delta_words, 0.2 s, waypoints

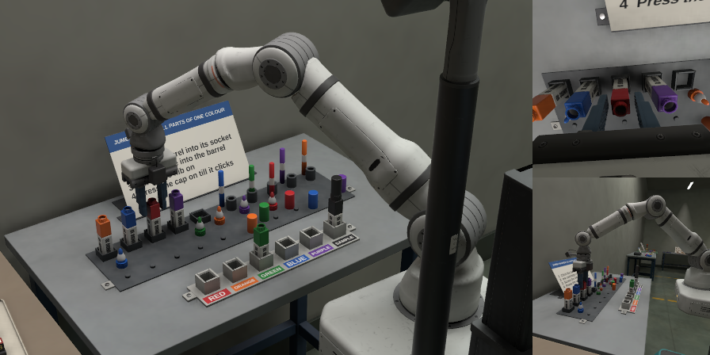R -256 955 1553, 0 100 0, 81 0 59, 37. Base. Camera 1036, 0 49 87, 100 1 0

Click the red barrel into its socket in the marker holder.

R right 0 tipaway 0 close 37
